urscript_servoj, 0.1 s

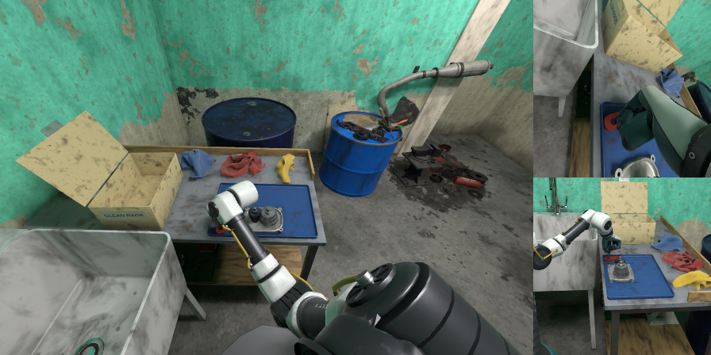R joints 17 4 100 16 -80 -17, 520 -219 838, 0 0 -100, 94 33 0, 0, tips 22 44 82, 17 49 125, 6 44 74, -10 40 66, -22 39 60. Torso joints 364. Base. Head -39 41. Camera 70 -57 1473, 57 -48 -67, -63 -78 2
servoj([0.2938, 0.0747, 1.7398, 0.2720, -1.3906, -0.2999])
rq_move(255)
set_thumb([0.022, 0.044, 0.082])
set_index([0.017, 0.049, 0.125])
set_middle([0.006, 0.044, 0.074])
set_ring([-0.010, 0.040, 0.066])
set_little([-0.022, 0.039, 0.060])
set_torso([0.364])
set_base([0.000, 0.000, 0.0000])
set_head([-0.6823, 0.7109])

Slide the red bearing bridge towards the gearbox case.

servoj([0.2794, 0.0749, 1.7203, 0.2743, -1.3542, -0.3031])
set_thumb([0.022, 0.044, 0.081])
set_index([0.017, 0.048, 0.125])
set_middle([0.006, 0.044, 0.075])
set_ring([-0.010, 0.040, 0.067])
set_base([0.000, 0.000, 0.0004])
